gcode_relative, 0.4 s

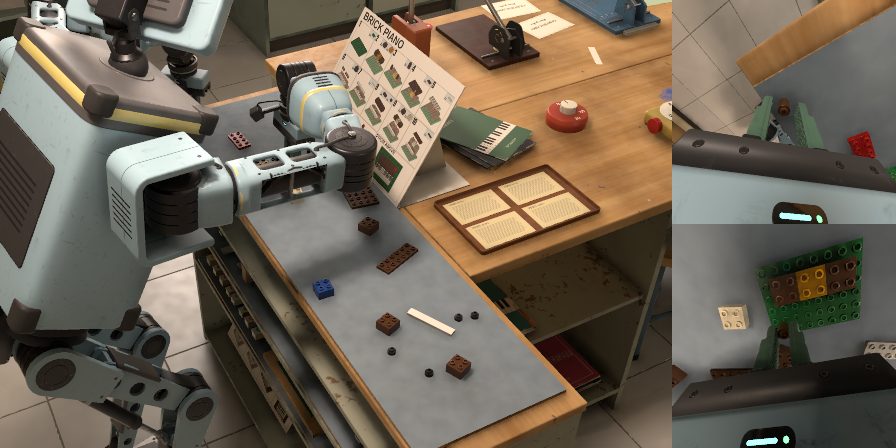R 470 2 855, -10 1 -100, 13 99 -1, 14. L 403 350 829, 0 0 -100, 63 -78 0, 30. Base. Camera -414 -1357 1993, 46 62 -63, 80 -60 0

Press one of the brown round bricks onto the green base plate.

T1 G91 G1 X0.2 Y3.2 Z-8.8 A0.0 B1.2 C0.3 S0.4
